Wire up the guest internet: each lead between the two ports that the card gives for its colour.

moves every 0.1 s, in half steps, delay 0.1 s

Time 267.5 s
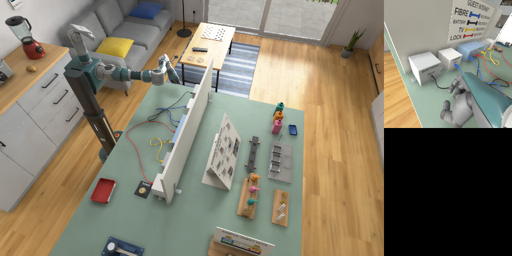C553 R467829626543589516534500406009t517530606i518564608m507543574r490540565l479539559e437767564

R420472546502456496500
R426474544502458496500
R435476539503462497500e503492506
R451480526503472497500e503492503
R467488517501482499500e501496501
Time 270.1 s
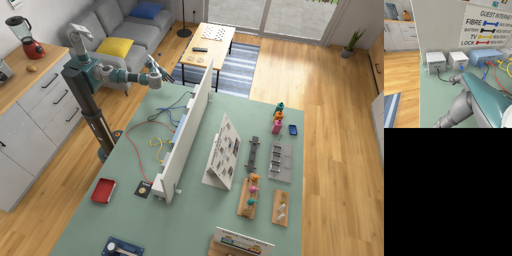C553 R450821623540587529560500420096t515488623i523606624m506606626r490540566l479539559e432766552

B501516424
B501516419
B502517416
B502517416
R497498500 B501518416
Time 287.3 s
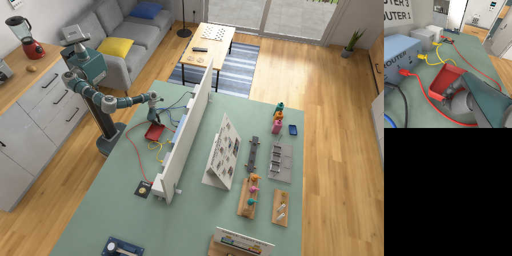C553 R434848524538591485464500407000t517539624i524552626m509551625r490543555l478542551e359780512

R499518499
R499514501
R500510503
R500510503t503523490i498490496
hold
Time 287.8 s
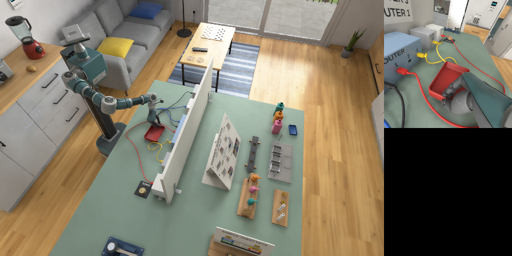C553 R433851523538591485464500407000t517539624i524551626m509551625r490543555l478542551e358782512

hold
R503508503501496501500i497492497
R506506503501494501500
R510504502500490500500
R515502502499486501500
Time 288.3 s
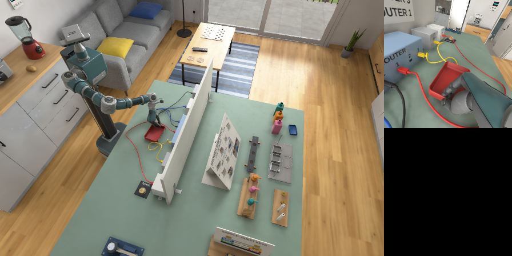C553 R434851523538591486466500406000t517539624i525552626m509551625r490543555l478542551e358782512

R515504502499486501500
R513506502500488500500
R507508502
R503510503500496500500t502523490i497490496m497489494
hold
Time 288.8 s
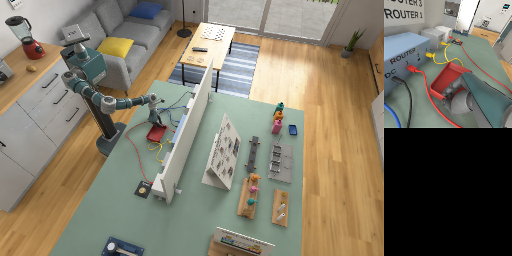C553 R437851522540591490475500403000t517539624i525552626m508550624r490543555l478542551e358781512

R501510504501498501500
hold
hold
Rt501518493i497493497m497492495
Rt500506498i499498499m499497499
Rt500499500i500501500m501500500
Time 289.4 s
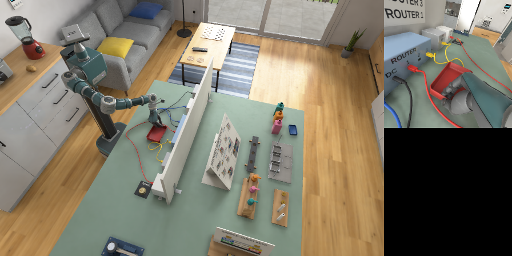C553 R437851523540591490476500403000t518539624i526553626m507551624r490543555l478542551e358781512

R500510503t500499500i500501500m501501500
Rt500498500i500502500m501502500
Rt500498500i500502500m500503500
Rt499495500i501507500m501507500r500499501l500499501
Rt498490500i500512499m500513500r500499502
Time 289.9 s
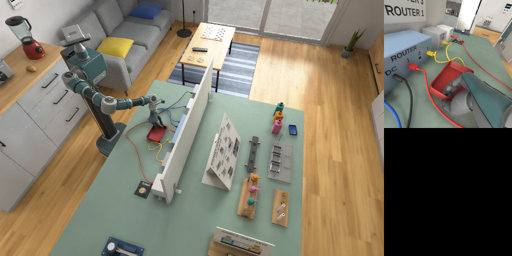C553 R437853523539592491476500403004t518535624i526555626m509554625r490543555l478542551e358782512

Rt498487500i499514499m500515500r500499505l501498505
Rt498491500m499511501r500497505l501499504
Rt499497500i498505500m497505501r500498506l501498504
Rr500499505l501499504
Ri499500500l501500504
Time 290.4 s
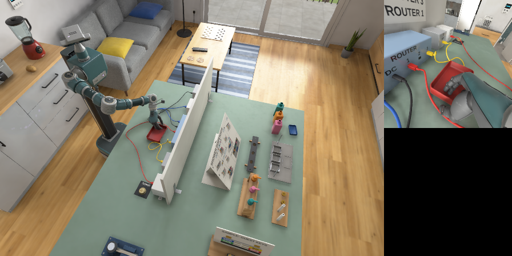C553 R437853523539592490476500403031t515524624i524570625m507570625r490540563l479539557e358781512

R500494503
R500488503m500501500r500500502
R497476503r500500501
R496466504
R488454505
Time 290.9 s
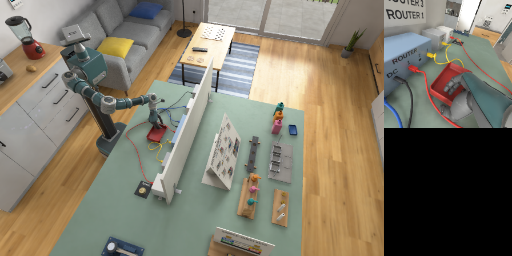C553 R437849523539591490476500403031t515524624i524570625m506570625r490540566l479539559e358780511

R481444509
R468434510e485472473
R456428511500500497500
R441428513499502493500
R433430513496502490500e476440465
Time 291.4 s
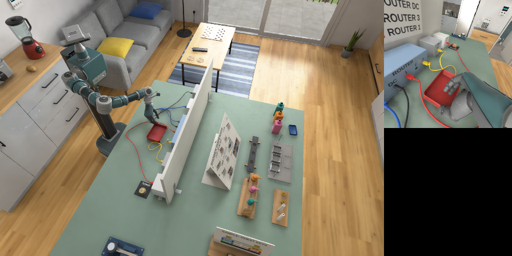C553 R430834524541591491476501403031t515524624i524570625m506570625r490540566l479539560e355773505

R425436513495504486500
R423440511494504481500e475398479
R426450508496504481500e478394491
R438456503496506484500e479414495
R455472504498504489500e485452498
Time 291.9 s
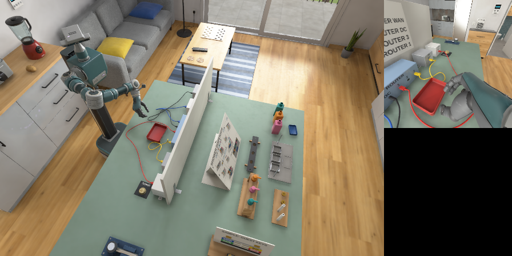C553 R412818526553584486474500404031t515524624i524570625m506570625r490540566l479539560e348753498

R473482503497502494500e490472498
R487490504e496484501
hold
R498500504500500500500
hold
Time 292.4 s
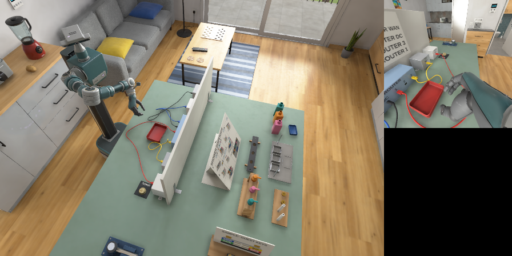C553 R407815526556581484472500404031t515524624i524570625m506570625r490540566l479539560e346745498

hold
hold
hold
hold
hold
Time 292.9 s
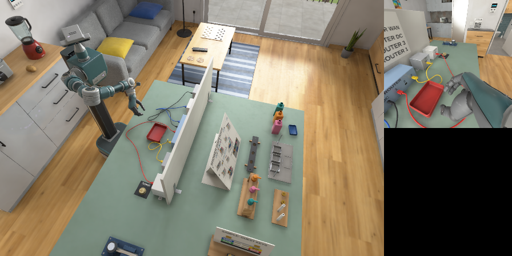C553 R407815526556581484472500404031t515524624i524570625m506570625r490540566l479539560e346746498

hold
hold
hold
hold
hold
